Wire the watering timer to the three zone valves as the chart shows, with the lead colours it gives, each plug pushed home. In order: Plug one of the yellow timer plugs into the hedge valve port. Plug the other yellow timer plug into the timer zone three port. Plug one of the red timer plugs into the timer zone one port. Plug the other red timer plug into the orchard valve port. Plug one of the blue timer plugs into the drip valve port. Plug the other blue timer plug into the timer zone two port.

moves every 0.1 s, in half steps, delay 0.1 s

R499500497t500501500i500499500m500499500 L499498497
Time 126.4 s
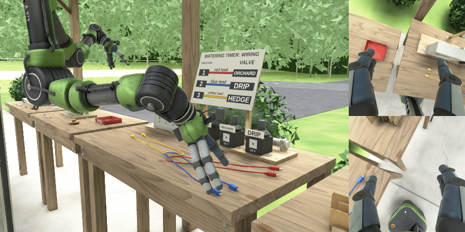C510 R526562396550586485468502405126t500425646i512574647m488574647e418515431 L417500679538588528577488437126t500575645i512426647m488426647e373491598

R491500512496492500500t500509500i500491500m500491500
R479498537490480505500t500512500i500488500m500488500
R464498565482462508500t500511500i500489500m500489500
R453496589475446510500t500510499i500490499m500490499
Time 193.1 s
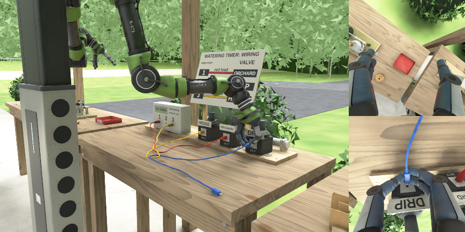C510 R574578516506598518431491572008t500488644i512513646m488513646e474513502 L382500731526588539593488465126t500575645i512426647m488426647e366491640

R515500510
R517498511
R518498515t500518492i500483492m500485493
R520498517t500520491i500481491m500483493
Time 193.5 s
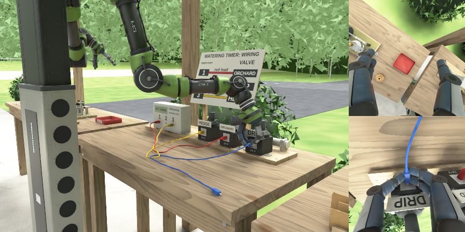C510 R576578518505598518431491572008t500488644i512513646m488513646e477513503 L381500731526588539593488465126t500575645i512426647m488426647e366491640

Rt500522489i500479490m500481491
hold
R506500502
R498500496
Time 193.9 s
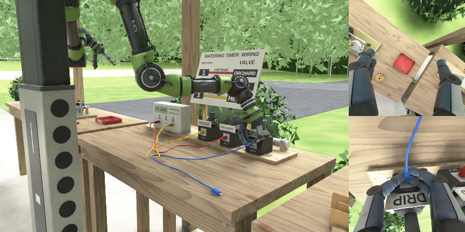C510 R577578519505598518431491572008t500488644i512513646m488513646e479512503 L381500731526588539593487465126t500575645i512426647m488426647e366491640

R498500496
R498500496
hold
hold
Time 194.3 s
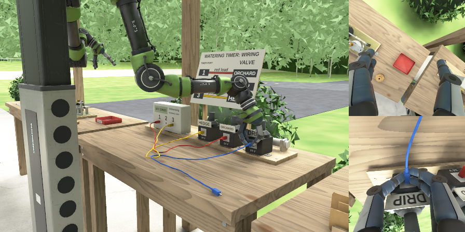C510 R577578519505598518431491572008t500488644i512513646m488512646e478513503 L381500731526588539593488465126t500575645i512426647m488426647e366491640

R500500500t500517492i500484493m500486494
Rt500506498i500494498m500495498
Rt500499500i500501500m500501500
Rt500498500i500502500m500502500
R500500497t500497500i500503500m500503500
R495496493t500496500i500504500m500504500
R483482480500502497500t500493500i500506500m500506500
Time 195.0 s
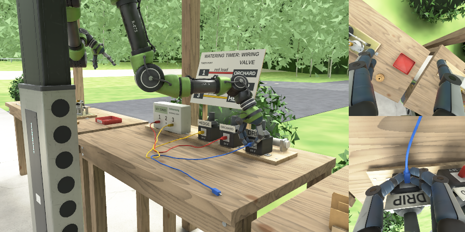C510 R577578519506598518431491572013t500485645i512515647m488515646e478513503 L381500731526588539593488465126t500575645i512426647m488426647e366491640

R466466463498506493500
R450458442495520478500t500496501i500503500m500503501
R440456428493536462500
R435464419492550451500
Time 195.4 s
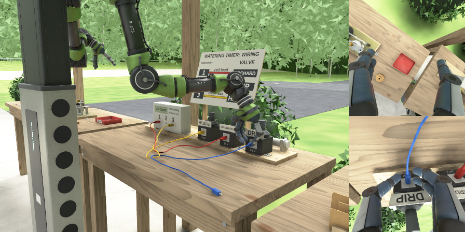C510 R573574515510598517433494574024t500479645i512521647m488520646e471514501 L382500731526588539593488465126t500575645i512426647m488426647e366491640

R436472415494558448500
R437480413499564452500
R440486410503568456500
R441492406510572464500
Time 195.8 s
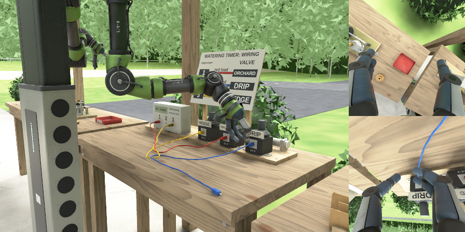C510 R564569502539592507458511590025t500478646i512521647m488521647e450515497 L381500731526588539593487465126t500575645i512426647m488426647e366491640

R442496401516576472500
R443500400521578481500
R443504400526578488500
R445508401528578495500
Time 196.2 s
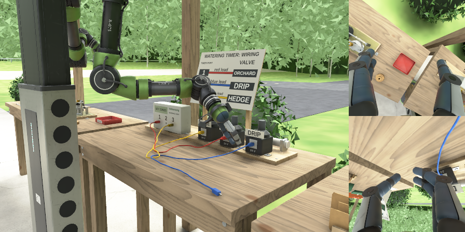C510 R555568487554584494499507600025t500478646i512521647m488520647e439514496 L381500731526588539593488465126t500575645i512426647m488426647e366491640

R446510400530578499500
R449514399529578506500
R450516401531578513500
R450520401530574520500
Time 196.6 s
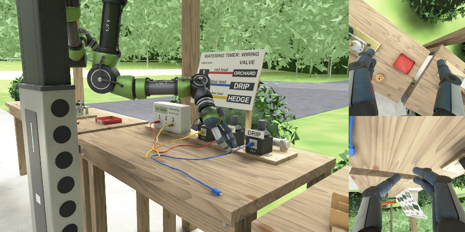C510 R546569471552584485540492591025t500478646i512521647m488520647e439514500 L381500731526588539593487465126t500575645i512426647m488426647e366491640

R452524399532572527500
R453530400531566531500
R457534406528558534500
R463536417524546531500
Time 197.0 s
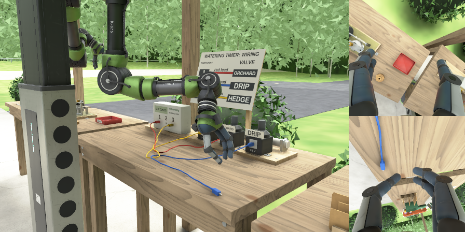C510 R538573455534592483574485566025t500478646i512521647m488520647e449515501 L381500731526588539593487465126t500575645i512426647m488426647e366491640

R469538432519534524500
R477536449513522516500
R485534469
R491524482
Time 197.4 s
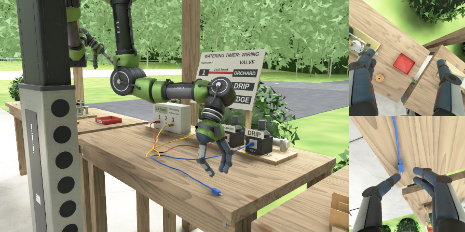C510 R532579444518598488588490547025t500478646i512521647m488520647e461515496 L382500731526588539593488465126t500575645i512426647m488426647e366491640

hold
hold
hold
R500502497
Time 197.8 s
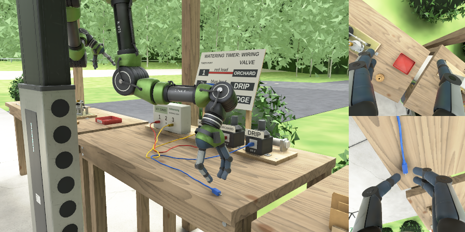C510 R531582442516598489589491545025t500478646i512521647m488520647e463515495 L382500731526588539593488465126t500575645i512426647m488426647e366491640

hold
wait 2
R498520499
R497540497500498500500
R497550497
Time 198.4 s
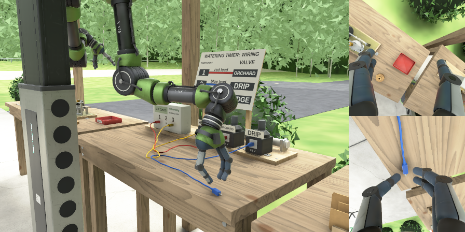C510 R531584442516598489589491545025t500478646i512521647m488520647e463515495 L382500731526588539593488465126t500575645i512426647m488426647e366491640

R498548499t500505500i500496500m500495500
R498536499i500495500m500494500
R498524499t500505500i500495500
Rt500505500i500495500m500494500
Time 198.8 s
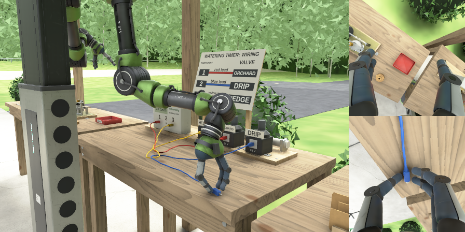C510 R531591442516598489588491546018t500482646i512518647m488516647e463515495 L382500731526588539593488465126t500575645i512426647m488426647e366491640

R500506497t500505500i500495500m500494500
Rt500505500i500495500m500494500
R501504498500500500500t500500499i500495500m500499499
Rt500506497i500496498m500494497
